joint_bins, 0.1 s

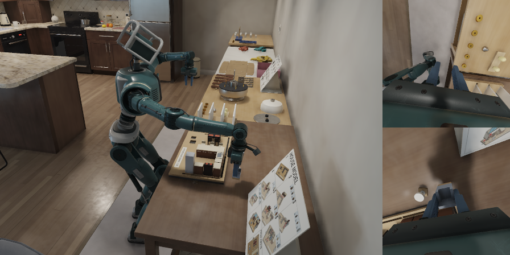R joints 92 55 -98 39 -84 87 4, 529 -571 77, 1 1 -100, -35 -94 -1, 36. L joints 126 80 -109 119 -77 102 -69, 350 361 188, -1 1 -100, 95 -32 -1, 30. Torso joints 371. Base. Camera 252 -1637 855, 5 89 -46, 100 -5 1

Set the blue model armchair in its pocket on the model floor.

138 132 129 139 125 137 124 69 128 128 128 128 128 128 128 69 128 128 128 128
